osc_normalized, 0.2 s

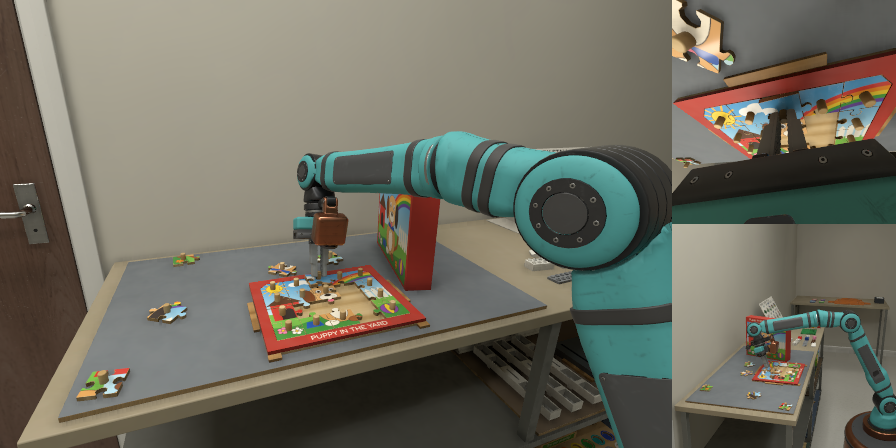R 662 464 46, -38 -1 -93, 30 -95 -11, 10. Camera -70 429 400, 95 0 -31, 0 -100 1

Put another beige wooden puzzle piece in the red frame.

[0.004, -0.007, -0.001, 0.000, 0.000, 0.000, 0.99]
